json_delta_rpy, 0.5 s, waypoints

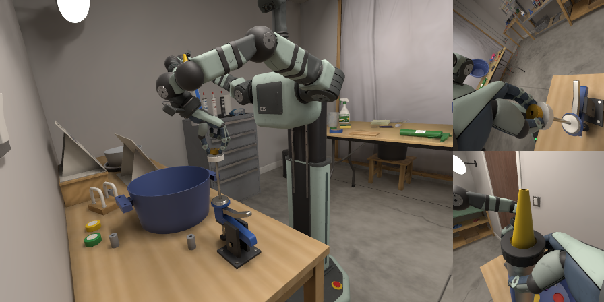R 402 -151 482, -39 66 -64, 87 50 -1, 46, tips 13 9 104, 18 67 106, 3 68 105, -11 64 102. L 502 164 291, -1 -1 -100, 87 -49 0, 19, tips 13 -21 104, 20 -53 105, 6 -54 105, -9 -36 47. Base. Camera 801 684 433, -52 -82 -24, -82 56 -10

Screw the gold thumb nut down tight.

{"right": {"position": {"x": 0.1, "y": -0.5, "z": 0.5}, "grip": 0.39, "thumb": {"thumb_x": 0.5, "thumb_y": 22.9, "thumb_z": -4.0}, "index": {"index_x": -0.4, "index_y": -11.2, "index_z": -1.3}, "middle": {"middle_x": 0.5, "middle_y": -8.1, "middle_z": -1.5}, "ring": {"ring_x": 0.4, "ring_y": -3.7, "ring_z": -0.7}}, "left": {"position": {"x": 0.5, "y": -0.5, "z": -1.8}, "rotation": {"roll": 0.1, "pitch": 0.0, "yaw": 8.0}, "grip": 0.27, "thumb": {"thumb_x": -0.2, "thumb_y": 1.6, "thumb_z": -0.3}, "index": {"index_x": 0.0, "index_y": -1.1, "index_z": 0.0}, "middle": {"middle_x": -0.2, "middle_y": -1.1, "middle_z": 0.1}, "ring": {"ring_x": 0.0, "ring_y": 0.0, "ring_z": -0.1}}, "base": {"forward": 0.0, "left": 0.1, "turn_left": 0.0}}
